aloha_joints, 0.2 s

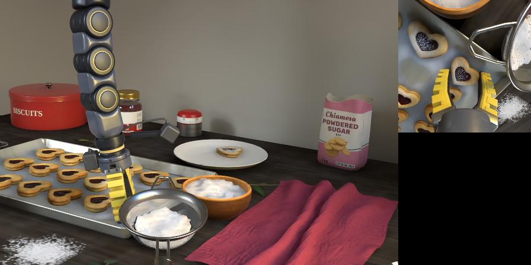R joints -37 17 -7 33 -19 -5 38, 285 217 20, 19 11 -98, 49 -87 0, 50. Camera 786 -444 357, -47 84 -25, 87 50 3
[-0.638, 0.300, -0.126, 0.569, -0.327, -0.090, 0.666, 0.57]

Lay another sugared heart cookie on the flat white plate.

[-0.637, 0.301, -0.128, 0.568, -0.326, -0.090, 0.666, 0.51]
